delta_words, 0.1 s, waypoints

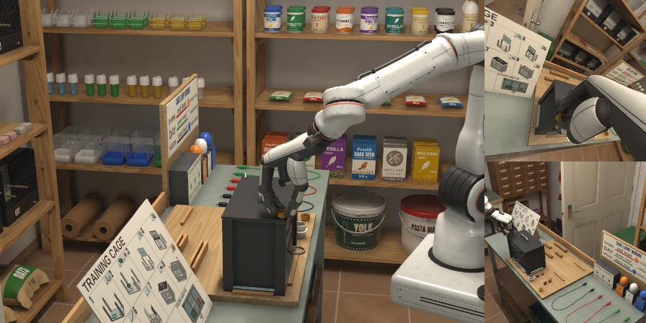R 92 645 1549, 0 100 -1, -81 0 59, 16, tips 22 48 176, 33 87 178, 8 84 176, -15 61 80, -31 59 72. Base. Camera 889, 0 32 95, 100 1 0

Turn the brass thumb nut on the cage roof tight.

R left 2 near 1 cw 25 tipright 1 close 15t505527490i497484494m500491496r500500500l501500500 B500500500
